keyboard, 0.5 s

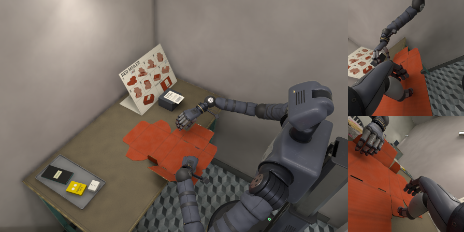R 82 1149 990, -49 84 -22, -65 -52 -55, 47, tips 15 16 124, 21 78 126, 4 78 125, -12 78 122, -27 80 109. L 128 1174 727, 8 97 25, -31 26 -91, 32, tips 15 -23 125, 21 -70 126, 4 -70 126, -12 -71 122, -27 -73 109. Base. Camera 2019, 2 73 69, 100 -2 0

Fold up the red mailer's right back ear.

R> a12 f6 w37 k7 e8 j16 L> f9
